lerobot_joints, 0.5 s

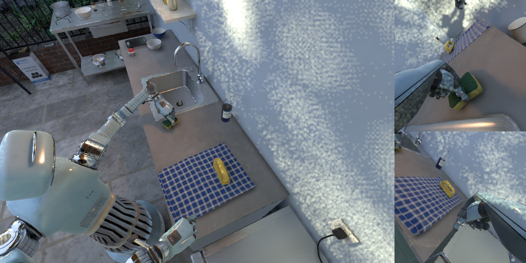R joints 102 52 -85 99 104 -34 0, 537 85 1088, 1 0 -100, 42 91 0, 9, tips 18 66 127, 17 112 127, 6 69 82, -9 63 72, -21 61 62. L joints -31 54 71 64 100 -99 -87, 137 656 941, 3 9 -100, -90 44 1, 17, tips 17 -60 127, 16 -117 127, 7 -70 77, -9 -63 63, -21 -61 56. Torso joints 399. Camera 647 8 1885, -25 54 -80, 92 38 -3
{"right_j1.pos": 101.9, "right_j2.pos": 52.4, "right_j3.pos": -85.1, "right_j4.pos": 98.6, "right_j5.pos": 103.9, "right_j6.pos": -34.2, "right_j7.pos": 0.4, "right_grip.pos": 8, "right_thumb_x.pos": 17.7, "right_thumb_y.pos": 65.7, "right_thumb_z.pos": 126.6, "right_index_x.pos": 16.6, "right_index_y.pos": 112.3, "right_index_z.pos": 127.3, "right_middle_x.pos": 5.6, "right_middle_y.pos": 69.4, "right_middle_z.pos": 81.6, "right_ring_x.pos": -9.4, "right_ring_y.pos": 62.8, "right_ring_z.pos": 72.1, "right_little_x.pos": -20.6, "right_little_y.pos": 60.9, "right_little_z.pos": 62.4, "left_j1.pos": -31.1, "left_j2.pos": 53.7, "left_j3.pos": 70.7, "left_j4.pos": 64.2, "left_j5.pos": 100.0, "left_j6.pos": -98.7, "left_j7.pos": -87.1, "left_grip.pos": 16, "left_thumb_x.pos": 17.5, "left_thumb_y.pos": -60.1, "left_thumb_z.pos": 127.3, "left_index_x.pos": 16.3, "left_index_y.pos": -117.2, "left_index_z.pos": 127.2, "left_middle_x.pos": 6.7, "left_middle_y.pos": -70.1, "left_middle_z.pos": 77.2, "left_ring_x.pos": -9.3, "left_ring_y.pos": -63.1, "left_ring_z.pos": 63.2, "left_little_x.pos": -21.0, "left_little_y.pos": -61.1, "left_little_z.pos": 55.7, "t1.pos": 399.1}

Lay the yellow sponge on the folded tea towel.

{"right_j1.pos": 101.9, "right_j2.pos": 52.4, "right_j3.pos": -85.1, "right_j4.pos": 98.6, "right_j5.pos": 103.9, "right_j6.pos": -34.2, "right_j7.pos": 0.4, "right_grip.pos": 8, "right_thumb_x.pos": 17.1, "right_thumb_y.pos": 65.1, "right_thumb_z.pos": 125.9, "right_index_x.pos": 16.5, "right_index_y.pos": 111.7, "right_index_z.pos": 127.2, "right_middle_x.pos": 6.6, "right_middle_y.pos": 69.4, "right_middle_z.pos": 81.6, "right_ring_x.pos": -9.1, "right_ring_y.pos": 63.4, "right_ring_z.pos": 71.3, "right_little_x.pos": -20.4, "right_little_y.pos": 60.8, "right_little_z.pos": 62.9, "left_j1.pos": -31.8, "left_j2.pos": 51.0, "left_j3.pos": 72.0, "left_j4.pos": 84.9, "left_j5.pos": 101.9, "left_j6.pos": -96.7, "left_j7.pos": -69.9, "left_grip.pos": 1, "left_thumb_x.pos": 16.2, "left_thumb_y.pos": -63.3, "left_thumb_z.pos": 127.2, "left_index_x.pos": 16.3, "left_index_y.pos": -113.8, "left_index_z.pos": 127.0, "left_middle_x.pos": 7.5, "left_middle_y.pos": -67.8, "left_middle_z.pos": 72.8, "left_ring_x.pos": -10.2, "left_ring_y.pos": -63.7, "left_ring_z.pos": 63.6, "left_little_x.pos": -20.5, "left_little_y.pos": -62.0, "left_little_z.pos": 54.4, "t1.pos": 399.2}
